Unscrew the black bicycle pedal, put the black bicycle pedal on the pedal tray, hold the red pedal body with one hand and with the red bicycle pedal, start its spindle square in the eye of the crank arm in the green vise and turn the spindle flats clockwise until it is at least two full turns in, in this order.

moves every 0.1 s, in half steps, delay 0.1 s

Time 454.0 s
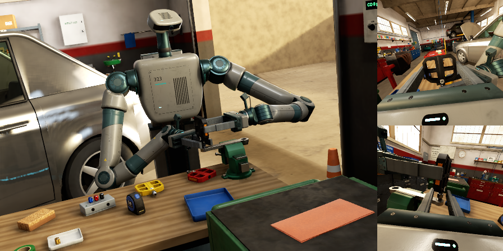C513 R500610633549499413413500451039e389650690 L496594637405500470470500595099e615607721

R487500503501562498500
hold
hold
R495498503500506500500
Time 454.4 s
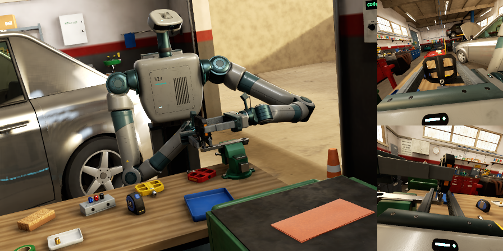C513 R499610633519499402402500481039e415658705 L496594637405500470470500595099e615607720

hold
hold
R502498501500478500461
R504500501500454500500
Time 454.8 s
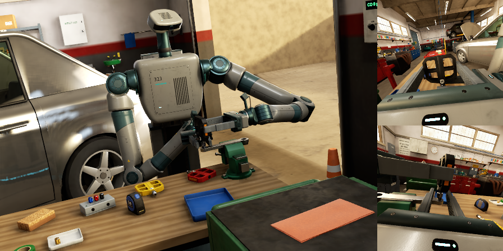C513 R499610634517500402402500483039e417658706 L496594637405500470470500595099e615607721

R506498502500430500500
R509498507500418500500 L498496501
R509498507500412500500
R509498511500410500500
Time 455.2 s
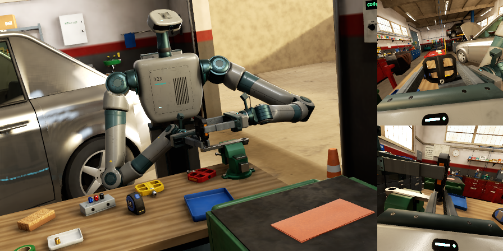C513 R500610634553500415415500447017e395653695 L496594637405500469469500595099e615607721

R507500510500408500500
R507500512499410502500
R504500514499412502500
R503500513499414502500
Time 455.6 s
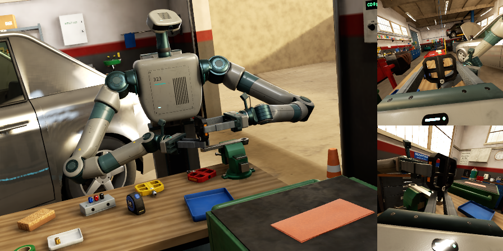C513 R502610635589499454454500411017e362631674 L496594637405500470470500595099e615607721

R500500515500414500500
R498498514500414500500 L498496501
R498498514500414500500
R496498513499414502500
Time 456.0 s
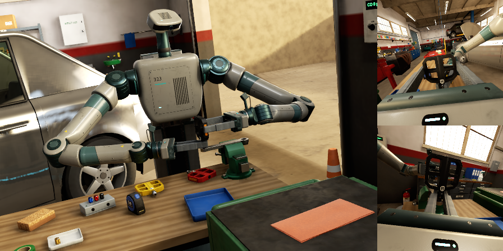C513 R502610638600499503503500400017e352604656 L496594637405500470470500595099e615607721

R494498513499412502500
R492500512498412501500
R492500512498410501500e654460418
R491498510498412501500e676468427
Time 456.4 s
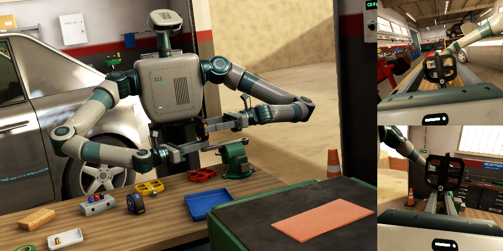C513 R502610640586499552552500414017e365590640 L496594637405500470470500595099e615607721

R489498509498418501500e683472439
R490498507498426501500
R490498506498444499500 L498496501
R493500504498458499522
